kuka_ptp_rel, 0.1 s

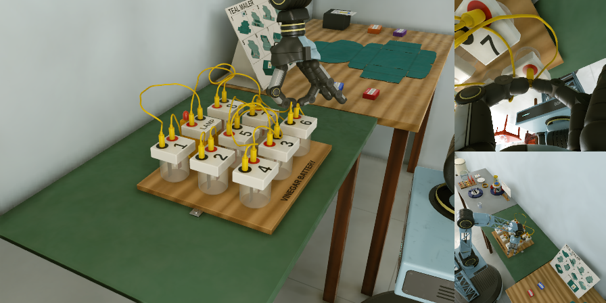R joints 6 7 -17 119 7 67 106, 476 -140 128, -17 16 -97, -68 -73 0, 4, tips 0 -14 154, 30 117 163, 0 13 157, -30 116 165. Torso joints 265. Base. Camera 215 894 598, 35 -80 -50, -92 -40 0

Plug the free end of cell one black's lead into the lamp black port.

PTP_REL {A1 0.00, A2 -0.22, A3 -0.03, A4 -0.03, A5 -0.10, A6 0.23, A7 0.04}
GRIP(48.2)
SET_thumb({thumb_x 0.0, thumb_y -19.0, thumb_z 6.0})
SET_index({index_x 0.0, index_y 1.4, index_z -0.3})
SET_middle({middle_x 0.0, middle_y 15.9, middle_z 5.0})
SET_ring({ring_x 0.0, ring_y 3.0, ring_z -3.2})
